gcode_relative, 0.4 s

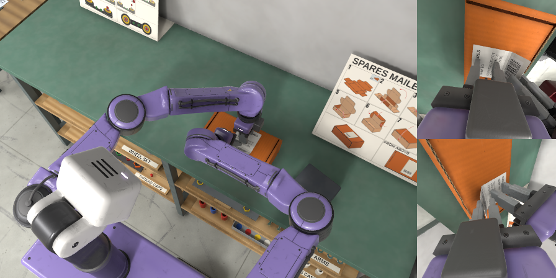R 536 -4 108, 59 -20 -78, 80 0 60, 14. L 599 -10 89, 1 0 -100, -100 -1 -1, 28. Base. Camera 37 -247 1131, 41 28 -87, 52 -85 -3

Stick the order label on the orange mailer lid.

T1 G91 G1 X-23.4 Y-35.7 Z39.1 A0.0 B-0.2 C0.1 S25.2
T2 G91 G1 X-1.5 Y0.1 Z4.3
